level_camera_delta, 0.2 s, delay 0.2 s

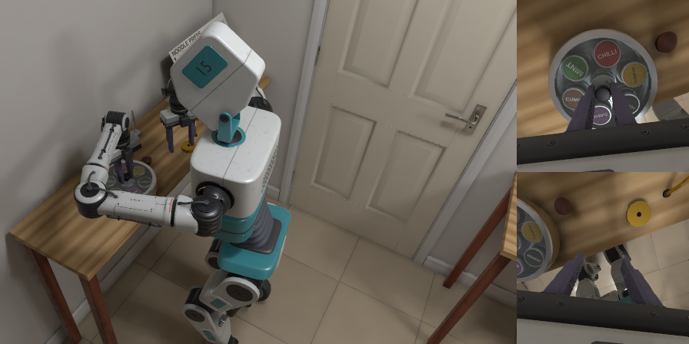R -183 1176 1249, -1 100 0, 84 1 54, 70. L -365 1230 1122, -1 100 0, 68 0 73, 27. Base. Camera 1305, 6 72 69, 100 -9 0

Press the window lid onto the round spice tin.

R499500501500500500500 L499506500500500499491 B500500500
